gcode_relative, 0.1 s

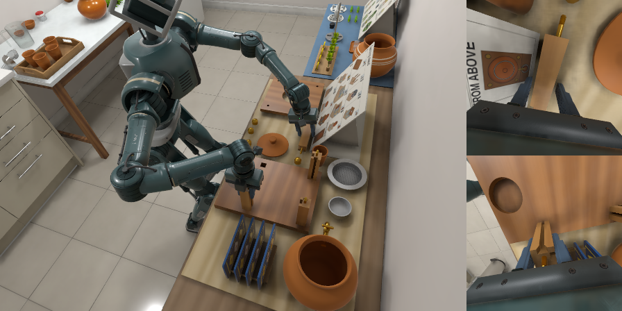R 374 -415 123, 1 0 -100, 97 -23 1, 32. L 592 -54 32, 22 -6 -97, -94 24 -23, 47. Base. Camera 468 -919 955, -14 62 -78, 99 11 -9

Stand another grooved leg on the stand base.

T1 G91 G1 X0.8 Y-0.5 Z0.1 A0.3 B-0.2 C0.0 S45.8
T2 G91 G1 X-0.1 Y0.3 Z-0.4 A0.0 B0.0 C0.0 S6.8
